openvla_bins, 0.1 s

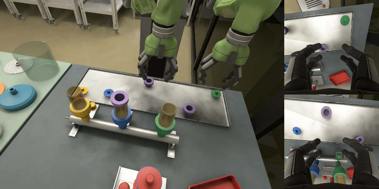R 49 -71 532, -5 65 76, 99 11 -2, 58, tips 18 -37 146, 18 37 147, -18 37 146, -18 -37 147. L 251 -50 527, -3 65 76, 95 26 -18, 53, tips 18 34 147, 18 -35 147, -18 -35 147, -18 34 147. Base. Camera 518, 4 -65 -76

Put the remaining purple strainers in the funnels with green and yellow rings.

125 120 148 128 128 128 117 128 128 128 128 128 128 128 128 128 128 128 128 116 139 133 129 119 119 107 128 128 128 128 128 128 128 128 128 128 128 128 128 128 128
